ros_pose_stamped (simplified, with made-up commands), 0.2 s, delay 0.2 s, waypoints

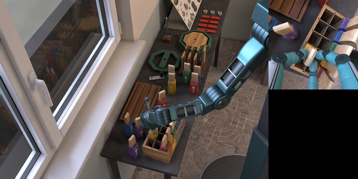R 220 457 180, 30 -24 -92, -74 -67 -7, 14, tips 0 -20 153, 11 7 151, -11 6 151. Base. Camera -703 859 1527, 64 -23 -73, -42 -90 -9
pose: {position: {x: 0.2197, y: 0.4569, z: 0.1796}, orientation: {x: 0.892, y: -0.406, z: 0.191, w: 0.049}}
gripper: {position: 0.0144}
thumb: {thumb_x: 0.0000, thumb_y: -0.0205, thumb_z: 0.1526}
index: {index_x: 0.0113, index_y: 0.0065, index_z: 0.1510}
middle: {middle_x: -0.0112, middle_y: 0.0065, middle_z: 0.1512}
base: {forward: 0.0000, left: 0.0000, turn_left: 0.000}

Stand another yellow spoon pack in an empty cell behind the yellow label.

pose: {position: {x: 0.2198, y: 0.4570, z: 0.1605}, orientation: {x: 0.893, y: -0.403, z: 0.193, w: 0.046}}
gripper: {position: 0.0000}
thumb: {thumb_x: 0.0000, thumb_y: -0.0026, thumb_z: 0.1438}
index: {index_x: 0.0071, index_y: -0.0046, index_z: 0.1459}
middle: {middle_x: -0.0070, middle_y: -0.0047, middle_z: 0.1459}
